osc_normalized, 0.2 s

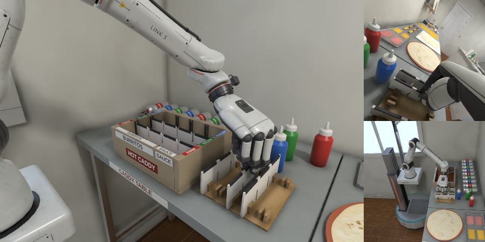R 551 -352 955, 0 -6 -100, -9 -99 6, 0, tips 21 54 176, 23 75 178, 9 62 101, -14 57 91, -30 56 82. Base. Camera 96 -541 1263, 67 64 -36, 69 -73 -1

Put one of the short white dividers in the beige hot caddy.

[0.000, 0.002, 0.005, 0.000, 0.000, 0.000, 1.00, 0.003, 0.008, 0.000, 0.001, -0.007, 0.002, -0.003, 0.001, -0.020, 0.001, 0.001, -0.023, 0.002, 0.007, -0.017, 0.000, 0.000, 0.000]
